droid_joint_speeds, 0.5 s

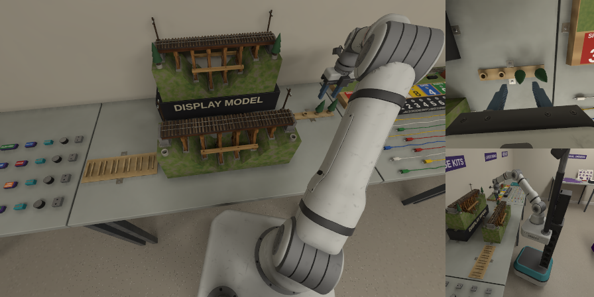R joints 15 45 72 1 63 -33, 695 -166 119, 0 1 -100, 31 -95 -1, 50. Torso joints 503. Base. Head 10 57. Camera -7 162 672, 54 10 -84, 17 -98 0

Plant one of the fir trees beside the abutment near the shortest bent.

[-0.01, 0.16, 0.07, -0.05, -0.23, 0.05, 0.54, 0.000, 0.000, 0.000, 0.000, 0.00, 0.00]
